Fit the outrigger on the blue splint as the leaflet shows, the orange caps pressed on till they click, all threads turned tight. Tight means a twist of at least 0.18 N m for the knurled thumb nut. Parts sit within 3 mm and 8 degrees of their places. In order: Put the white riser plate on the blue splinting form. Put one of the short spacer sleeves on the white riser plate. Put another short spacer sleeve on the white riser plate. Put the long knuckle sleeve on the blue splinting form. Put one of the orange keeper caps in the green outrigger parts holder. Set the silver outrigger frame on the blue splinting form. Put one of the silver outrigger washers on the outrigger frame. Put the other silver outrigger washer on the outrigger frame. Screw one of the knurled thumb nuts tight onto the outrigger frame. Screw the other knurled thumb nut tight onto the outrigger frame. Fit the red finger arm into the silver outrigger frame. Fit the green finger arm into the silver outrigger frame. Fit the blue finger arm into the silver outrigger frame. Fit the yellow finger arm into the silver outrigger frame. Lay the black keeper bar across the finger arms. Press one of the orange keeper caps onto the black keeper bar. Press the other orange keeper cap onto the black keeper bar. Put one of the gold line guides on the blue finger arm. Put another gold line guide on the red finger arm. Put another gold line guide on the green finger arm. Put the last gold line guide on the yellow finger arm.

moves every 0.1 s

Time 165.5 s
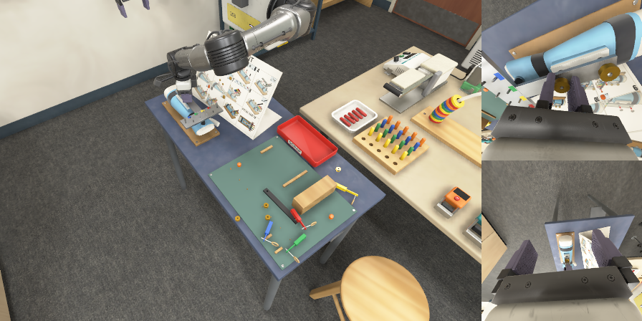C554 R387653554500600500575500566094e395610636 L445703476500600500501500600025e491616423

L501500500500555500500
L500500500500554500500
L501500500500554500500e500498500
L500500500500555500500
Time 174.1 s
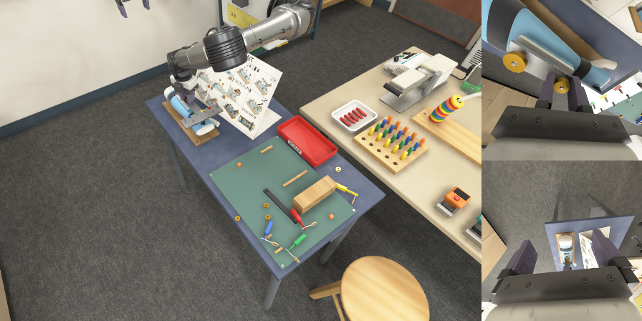C554 R387653554500600500575500566094e395610636 L445703476500600500583500444026e490614424

hold
hold
hold
L500500500500514500500
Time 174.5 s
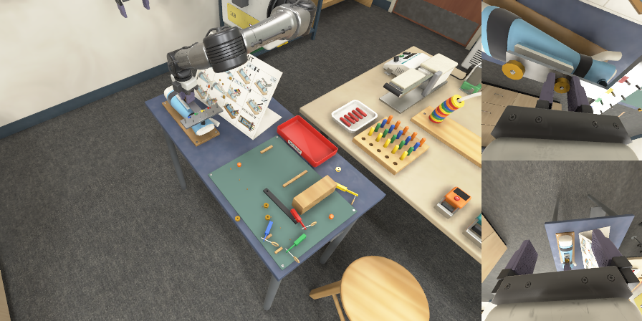C554 R387653554500600500575500566094e395610636 L445703476500600500577500436025e490614424

L500500500500525500500
L501500500500519500500
hold
hold
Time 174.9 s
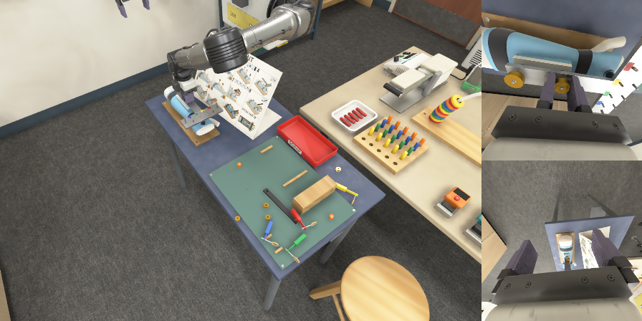C554 R387653554500600500575500566094e395610636 L445703476500600500559500419023e490614424

L500500500500514500500e499497501
L500500500500525500500
L500500500500520500500
hold
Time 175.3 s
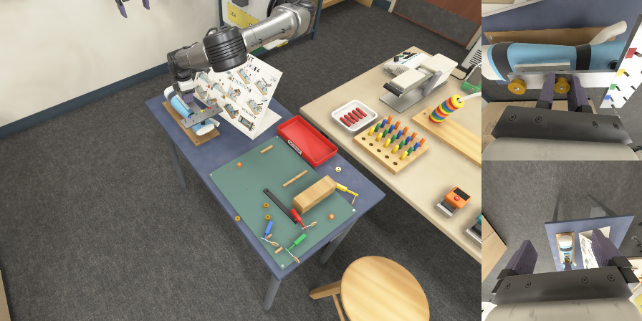C554 R387653554500600500575500566094e395610636 L445703476500600500539500408025e490614424

hold
hold
L500500500500501500512
hold
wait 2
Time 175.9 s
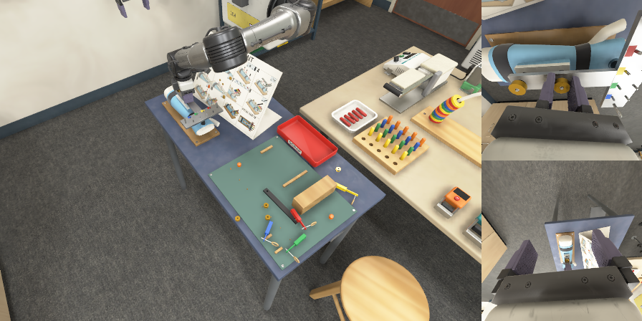C554 R387653554500600500575500566094e395610636 L445703476500600500538500407029e490614424

hold
hold
hold
hold
L502490499
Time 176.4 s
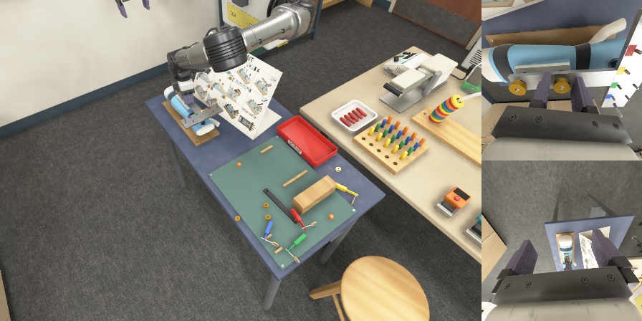C554 R387653554500600500575500566094e395610636 L445703476500600500537500407036e490614424

L505481495500499500500
L513480484500493501500
L523485473501487501500e534486479
L530492466501485501500e542488476
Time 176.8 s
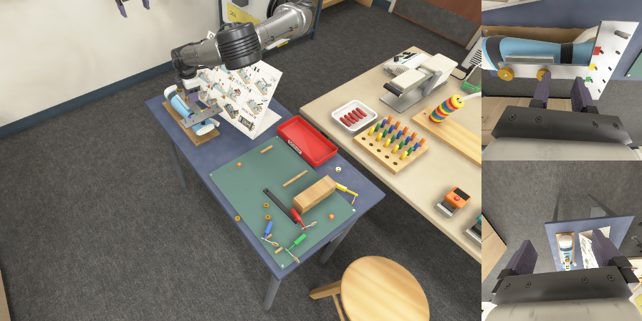C554 R387653554500600500575500566094e395610636 L452695468499600501549501413036e500608419

L533498462501485501500e547495475
L533501462501485501500e553508473
L533503463501485501500e556516475
L533505462501484501500e559522479
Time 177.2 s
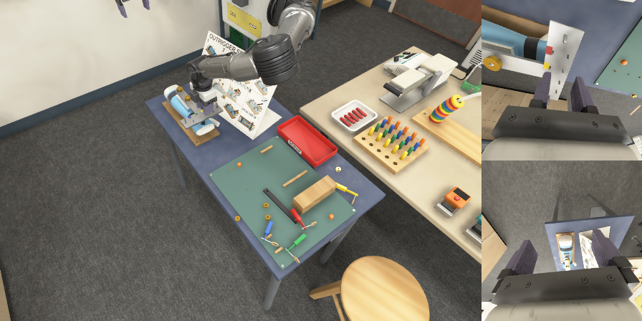C554 R387653554500600500575500566094e395610636 L467696452496600502568504426036e523610408

L533506462501483501500e562523483
L534507460501484501500e561518489
L534508461501486501500e561520494
L534509461500487501500e558519499
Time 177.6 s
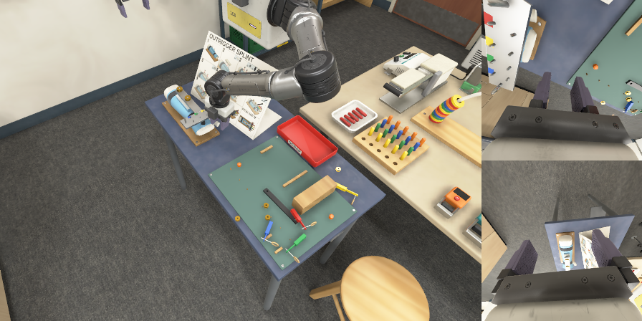C554 R387653554500600500575500566094e395610636 L482699435494600503583507444036e550619403

L534510461500487501500e555512503
L534509460500486501500e551511507
L533509460500485501500e551515509
L534510461500484501500
